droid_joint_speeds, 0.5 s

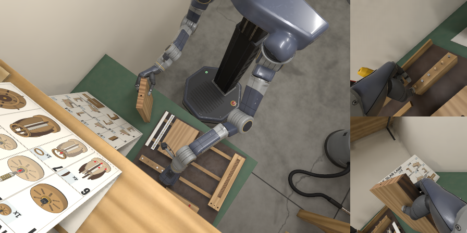R joints 49 12 -76 110 -24 -42 109, 557 -55 1067, 66 67 -33, 73 -68 7, 22, tips 15 26 124, 21 63 126, 4 63 125, -13 62 123, -28 60 109. L joints 27 58 -42 48 25 -62 16, 705 317 951, 0 0 -100, -98 -20 0, 8, tips 15 -30 124, 15 -63 125, 6 -44 74, -10 -40 66, -22 -39 60. Torso joints 656. Base. Camera 666 332 2103, -14 -19 -97, -79 61 0

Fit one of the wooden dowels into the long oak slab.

[0.00, 0.00, 0.00, 0.00, 0.00, 0.00, 0.00, 0.93, 0.000, 0.000, 0.000, 0.000, 0.000, 0.000, 0.000, 0.000, 0.000, 0.000, 0.000, 0.000, 0.000, 0.000, 0.000, 0.00, -0.01, 0.00, -0.01, 0.00, 0.02, 0.00, 0.91, 0.000, 0.000, 0.000, 0.000, 0.000, 0.000, 0.000, 0.000, 0.000, 0.000, 0.000, 0.000, 0.000, 0.000, 0.000, 0.000, 0.000, 0.000, 0.000]
